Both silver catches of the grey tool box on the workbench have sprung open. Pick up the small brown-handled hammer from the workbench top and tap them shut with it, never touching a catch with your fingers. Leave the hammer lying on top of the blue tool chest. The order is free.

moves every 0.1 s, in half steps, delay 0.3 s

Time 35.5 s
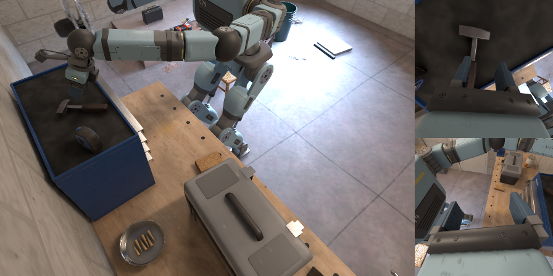C552 R440591515570535438441481422094e381654598 L399633409456590502505501600049e519605423

L555474536
L537482523
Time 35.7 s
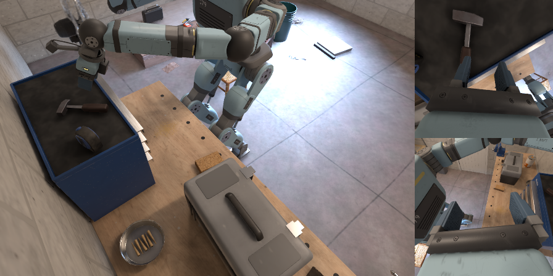C552 R440590515570535438441481422094e381654598 L407630414456590502505501600049e528603419

L519492512
hold
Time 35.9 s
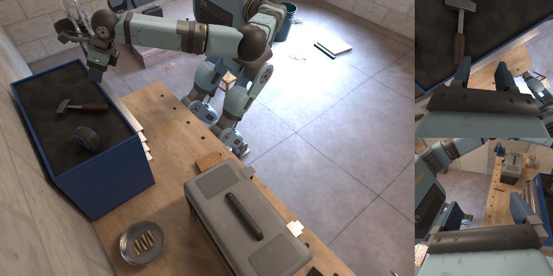C552 R440590515570535438441481422094e381654598 L415626418456590502505501600049e534601418

hold
hold
